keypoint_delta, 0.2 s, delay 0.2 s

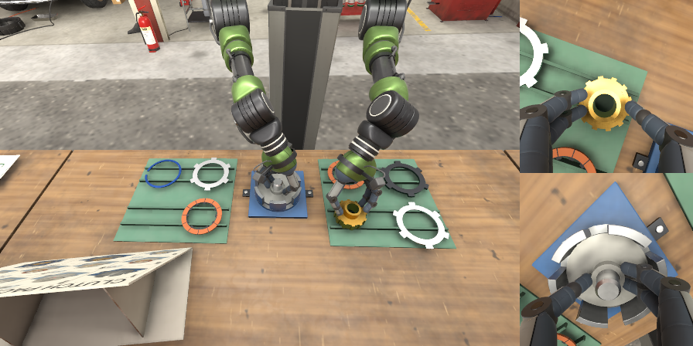R 27 550 390, -1 100 1, -80 -1 61, 35, tips 0 -26 145, 12 26 146, -12 27 147. L 207 533 308, 8 93 -36, -98 0 -22, 47, tips 0 32 145, 12 -32 146, -12 -32 146. Base. Camera 588, -3 78 62, 100 4 0

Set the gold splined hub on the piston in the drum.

R500501499510501492488500510t500492500i500507500m500507500 L500500500524500505476500494t500483497i500514498m500514498 B500500500
